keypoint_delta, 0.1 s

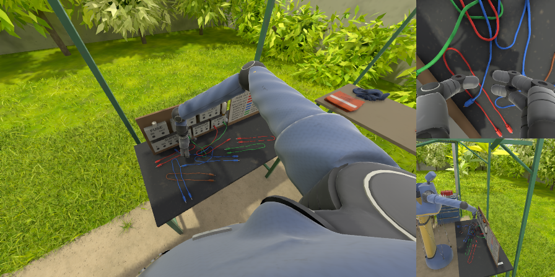R -166 867 613, -1 100 0, 2 0 -100, 24, tips 0 -24 159, 15 22 160, -15 22 160. Base. Head -23 49. Camera 907, 0 76 65, 100 0 0

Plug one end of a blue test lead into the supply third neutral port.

R508522500495501505503501496t500500500i500500500m500500500 B500500500
